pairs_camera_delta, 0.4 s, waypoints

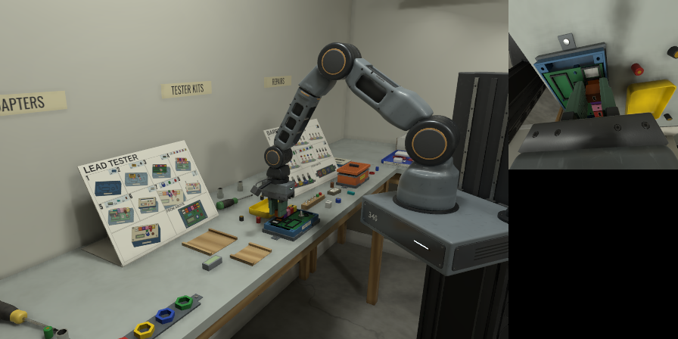R 78 136 1240, 1 96 27, -81 -15 56, 23. Base. Camera 540, -1 -96 -28

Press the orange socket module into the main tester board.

position x=+0 y=+7 z=+2 rotation rx=+0.0 ry=-0.6 rz=+0.3 grip=-23
